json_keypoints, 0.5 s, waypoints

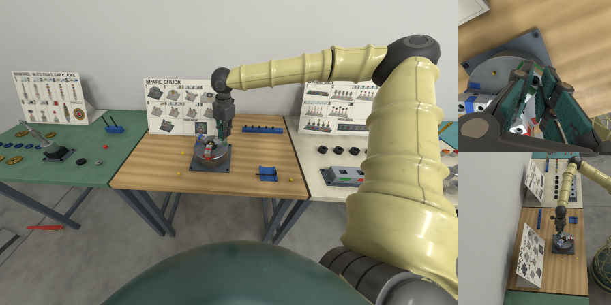R 679 -146 990, 0 0 -100, -85 -53 0, 14. Base. Head -15 45. Camera 129 -22 1425, 68 -18 -71, -26 -97 0
{"arm": {"points": [678.9, -145.5, 1110.0, 693.8, -136.8, 990.0, 664.9, -154.8, 990.0]}, "base": [0.0, 0.0, 0.000], "head": [-0.261, 0.785]}

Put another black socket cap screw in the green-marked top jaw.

{"arm": {"points": [690.6, -183.9, 1124.8, 706.8, -172.4, 1004.9, 675.5, -195.7, 1004.7]}, "base": [0.1, 0.0, 0.000], "head": [-0.259, 0.784]}
